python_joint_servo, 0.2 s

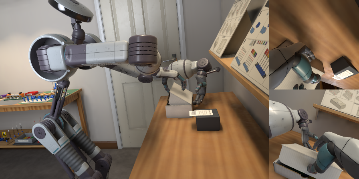R joints 116 15 -106 119 29 -82 122, 625 194 151, 22 27 -94, 98 -5 22, 71, tips 22 11 153, 30 102 155, 6 102 155. L joints 76 36 -41 71 97 -103 102, 750 181 96, -35 -92 -18, 10 -23 97, 69, tips 21 -13 153, 30 -102 155, 6 -103 154. Torso joints 448. Base. Camera 706 -1168 495, -24 94 -23, 97 22 -13
right.servo_j([2.027, 0.263, -1.850, 2.079, 0.515, -1.439, 2.130])
right.gripper.move(0.071)
right.move_thumb(0.022, 0.011, 0.153)
right.move_index(0.030, 0.102, 0.155)
right.move_middle(0.006, 0.102, 0.155)
left.servo_j([1.326, 0.634, -0.718, 1.242, 1.688, -1.802, 1.773])
left.gripper.move(0.069)
left.move_thumb(0.021, -0.013, 0.153)
left.move_index(0.030, -0.102, 0.155)
left.move_middle(0.006, -0.103, 0.154)
torso.move(0.448)
base.move(0.000, 0.000, 0.000)

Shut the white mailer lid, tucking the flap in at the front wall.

right.servo_j([2.004, 0.271, -1.839, 2.054, 0.550, -1.408, 2.117])
right.gripper.move(0.056)
right.move_thumb(0.023, 0.016, 0.154)
right.move_middle(0.006, 0.103, 0.155)
left.servo_j([1.326, 0.633, -0.718, 1.241, 1.690, -1.803, 1.775])
left.move_middle(0.005, -0.103, 0.155)
